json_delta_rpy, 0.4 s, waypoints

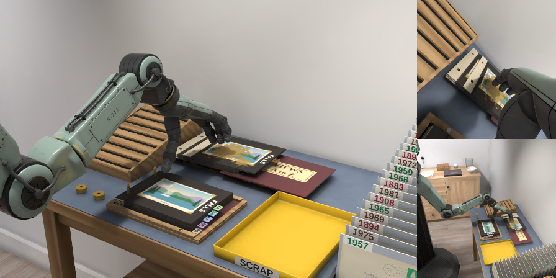R 556 420 65, 14 -15 -98, 72 69 0, 115, tips 20 -35 135, 28 146 135, 5 147 135, -16 148 131. Base. Camera 394 -822 666, 14 90 -41, 99 -17 -2

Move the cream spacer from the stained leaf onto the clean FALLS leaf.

{"arm": {"position": {"x": 35.2, "y": 83.4, "z": -5.1}, "rotation": {"roll": -5.2, "pitch": -5.5, "yaw": -0.4}, "thumb": {"thumb_x": -0.1, "thumb_y": 0.0, "thumb_z": 0.0}, "index": {"index_x": -0.1, "index_y": -0.5, "index_z": 0.3}, "middle": {"middle_x": 0.1, "middle_y": -0.9, "middle_z": 0.2}, "ring": {"ring_x": 0.1, "ring_y": 0.5, "ring_z": 0.3}}, "base": {"forward": -0.2, "left": 0.0, "turn_left": 0.0}}
